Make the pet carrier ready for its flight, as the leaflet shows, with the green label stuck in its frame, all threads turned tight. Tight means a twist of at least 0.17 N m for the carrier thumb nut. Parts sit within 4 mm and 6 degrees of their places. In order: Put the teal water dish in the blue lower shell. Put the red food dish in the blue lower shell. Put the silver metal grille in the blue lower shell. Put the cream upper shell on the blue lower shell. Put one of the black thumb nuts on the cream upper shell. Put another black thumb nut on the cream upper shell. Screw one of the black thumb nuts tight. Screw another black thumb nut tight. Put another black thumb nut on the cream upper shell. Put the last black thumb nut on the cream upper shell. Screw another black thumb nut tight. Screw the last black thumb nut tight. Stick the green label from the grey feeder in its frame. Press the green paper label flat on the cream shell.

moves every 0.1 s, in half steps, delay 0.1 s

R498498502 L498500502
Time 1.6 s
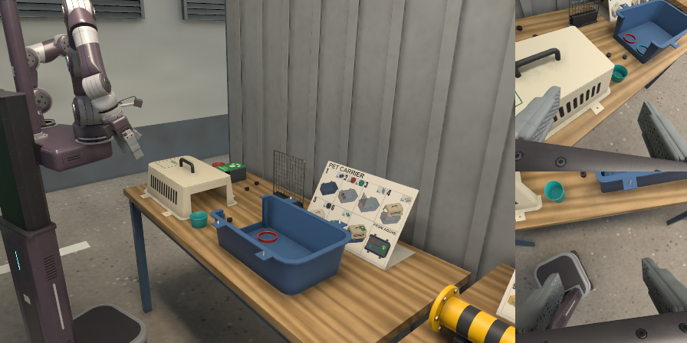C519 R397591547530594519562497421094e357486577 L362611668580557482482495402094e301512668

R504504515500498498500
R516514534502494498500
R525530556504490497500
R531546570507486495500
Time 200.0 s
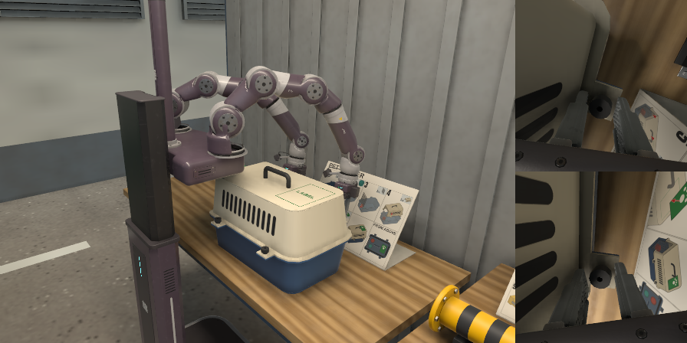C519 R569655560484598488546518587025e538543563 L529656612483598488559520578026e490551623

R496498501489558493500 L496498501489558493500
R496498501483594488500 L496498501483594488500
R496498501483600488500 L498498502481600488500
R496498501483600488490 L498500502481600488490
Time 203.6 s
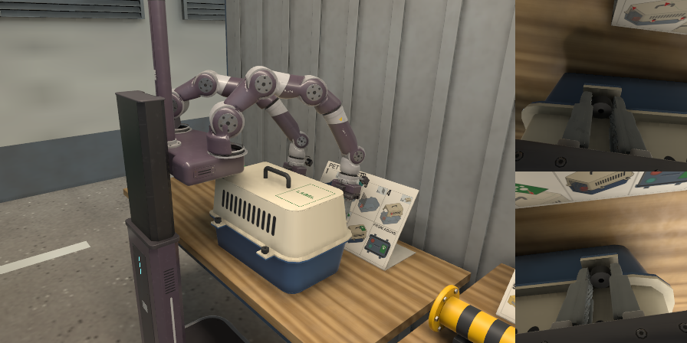C519 R569655560483598487554499416034e538544563 L529657612484598488540495409034e489552623

R496498500509442505500 L496498501509442507500
R496498500515406512500 L496498501517406512500
R498498502517400512500 L496498500519402512500
R498498502517400512500 L498498500519402512500
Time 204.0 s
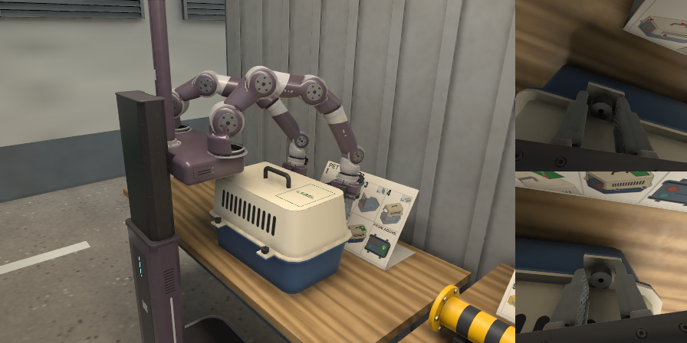C519 R569656560484598487591510459033e538543563 L529657612483598488583507445033e489552623

R498498500517402512500 L498498500517402512500
R496498500517400512500 L496498501517400512500
R496498500517400512500 L496498501519400512500
R498496502517400512500 L496498500519400512500
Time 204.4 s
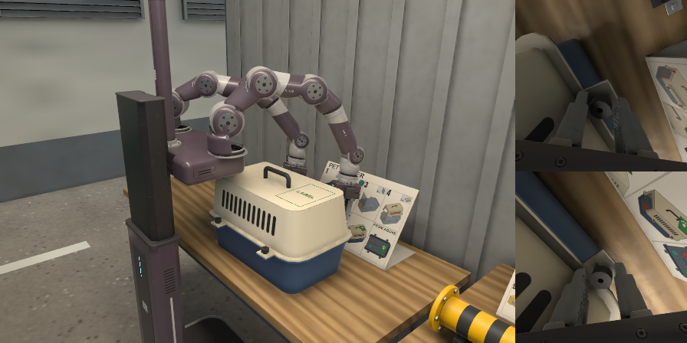C519 R569656560484598487592519533033e538543563 L529657612483598488597519518033e489551623

R498496500515402512500 L496498500517402512500
R498498500515402512500 L498498500517402512500
R496498501515414512485 L498498502515414512485
R498498502504482502500 L498498500504482502500
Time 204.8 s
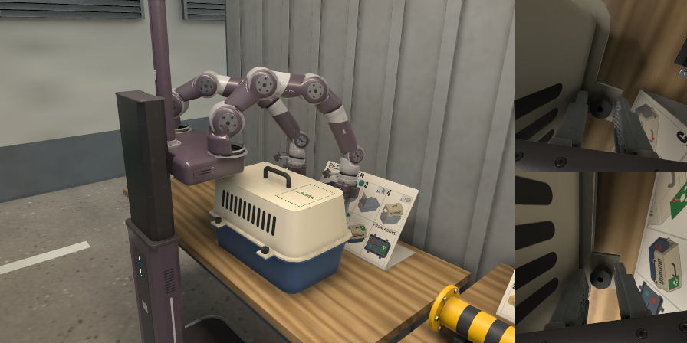C519 R569656560484598488546519587026e539542563 L529657612483598488559520578029e489551623

R498498500491558493500 L498498500489558493500
R498498500483594488500 L498500500483594488500
R498498500481600488500 L498500500482600486500
R498498500483600488490 L498498500482600486500
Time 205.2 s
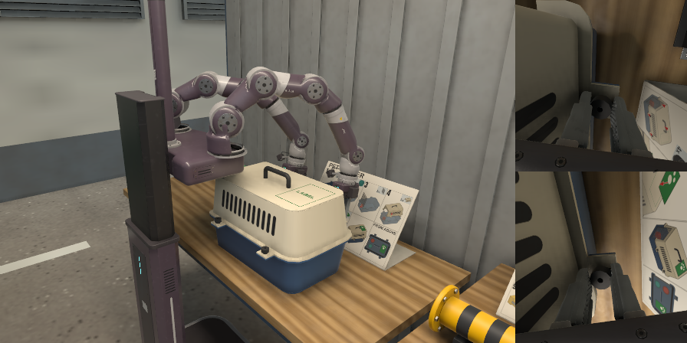C519 R569656560484598487586520546025e539543563 L529657612483598488593520532025e489552623

R498498500484600486500 L498498500481600488490
R498498500484600486500 L498498500483600488500
R498498500483598488500 L498498500484598486500
R496498500483600488500 L496498500482600486500
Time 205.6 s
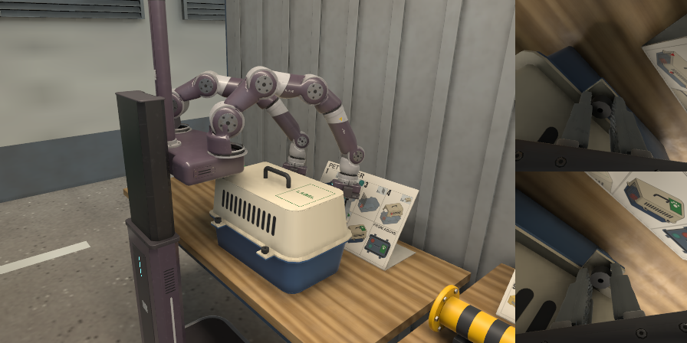C519 R569655560483598487595513472024e538543563 L529657612483598488590510457024e489552623

R496498500482600486500 L496500500481600488500
R496500500482600486500 L496500500481600488500
R496498500485592488500 L496500500483592488500
R496498500491558493500 L498498500489558491500
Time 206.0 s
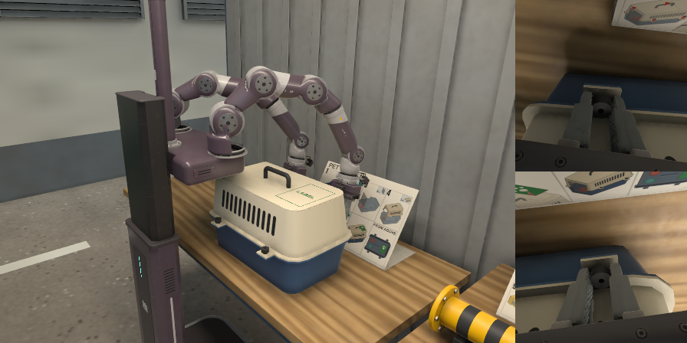C519 R569656560483598488552499415024e538543563 L529657612483598489538496408024e489552623

hold
R496498500496502498500 L496498500496502498500
R496498500496500498504
hold
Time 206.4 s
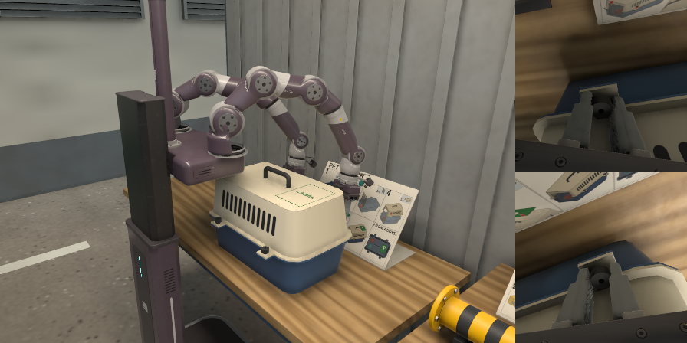C519 R569656560483598488544496410024e538543563 L529657612484598489530494405024e489552623

R496498500498500500500
hold
R496498500500492500510 L496498500498492502510
R496498500505458505509 L496498500505458505509
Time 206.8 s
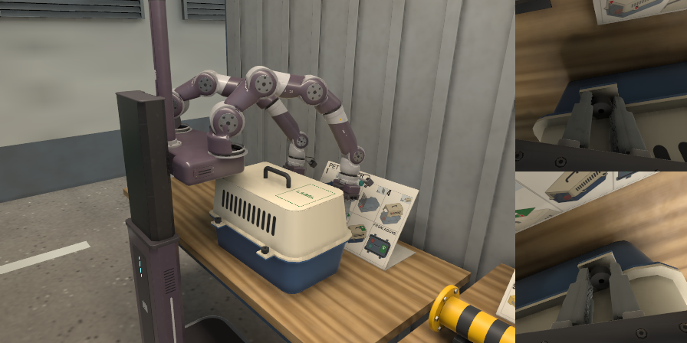C519 R569656560483598487546496411034e538543563 L529657612484598488532494405031e489552623

R498496502513420510500 L498498502513422510500
R498496500517404512500 L498498502515406512500
R500498500517402512500 L498498500517402512500
R498498500515402512500 L498496500519400512500
